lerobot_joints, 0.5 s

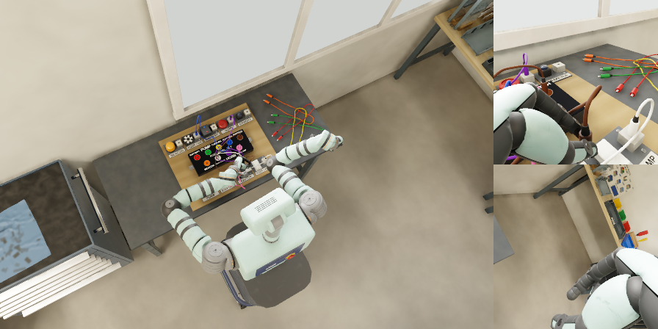R joints 69 5 65 133 -36 -122 8, 270 -520 1059, -25 -4 -97, 17 -99 0, 11, tips 13 23 104, 13 55 105, 5 37 62. L joints 76 32 -77 109 47 -49 121, 424 -135 932, -22 -65 -72, -95 31 1, 1, tips 14 -31 105, 13 -51 106, 6 -38 52. Torso joints 243. Base. Camera -61 287 2694, 26 -22 -94, -47 -88 7
{"right_j1.pos": 68.5, "right_j2.pos": 4.6, "right_j3.pos": 65.3, "right_j4.pos": 132.5, "right_j5.pos": -36.1, "right_j6.pos": -121.7, "right_j7.pos": 8.2, "right_grip.pos": 13, "right_thumb_x.pos": 13.0, "right_thumb_y.pos": 22.7, "right_thumb_z.pos": 104.2, "right_index_x.pos": 13.1, "right_index_y.pos": 55.3, "right_index_z.pos": 104.9, "right_middle_x.pos": 5.5, "right_middle_y.pos": 36.5, "right_middle_z.pos": 62.2, "left_j1.pos": 75.8, "left_j2.pos": 32.3, "left_j3.pos": -77.3, "left_j4.pos": 108.8, "left_j5.pos": 46.7, "left_j6.pos": -49.2, "left_j7.pos": 120.6, "left_grip.pos": 1, "left_thumb_x.pos": 14.4, "left_thumb_y.pos": -30.7, "left_thumb_z.pos": 105.0, "left_index_x.pos": 12.9, "left_index_y.pos": -50.7, "left_index_z.pos": 106.4, "left_middle_x.pos": 5.8, "left_middle_y.pos": -38.2, "left_middle_z.pos": 52.5, "t1.pos": 242.6, "forward.pos": 0.0, "left.pos": 0.0, "turn_left.pos": 0.0}

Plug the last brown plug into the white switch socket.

{"right_j1.pos": 68.5, "right_j2.pos": 4.6, "right_j3.pos": 65.3, "right_j4.pos": 132.5, "right_j5.pos": -36.1, "right_j6.pos": -121.7, "right_j7.pos": 8.3, "right_grip.pos": 13, "right_thumb_x.pos": 12.7, "right_thumb_y.pos": 22.9, "right_thumb_z.pos": 104.0, "right_index_x.pos": 12.6, "right_index_y.pos": 55.9, "right_index_z.pos": 104.7, "right_middle_x.pos": 5.5, "right_middle_y.pos": 36.6, "right_middle_z.pos": 62.2, "left_j1.pos": 72.3, "left_j2.pos": 31.1, "left_j3.pos": -77.7, "left_j4.pos": 107.1, "left_j5.pos": 41.9, "left_j6.pos": -48.0, "left_j7.pos": 119.5, "left_grip.pos": 0, "left_thumb_x.pos": 15.8, "left_thumb_y.pos": -43.3, "left_thumb_z.pos": 100.7, "left_index_x.pos": 15.2, "left_index_y.pos": -36.3, "left_index_z.pos": 101.7, "left_middle_x.pos": 5.8, "left_middle_y.pos": -38.3, "left_middle_z.pos": 52.4, "t1.pos": 242.5, "forward.pos": 0.0, "left.pos": 0.2, "turn_left.pos": 0.0}
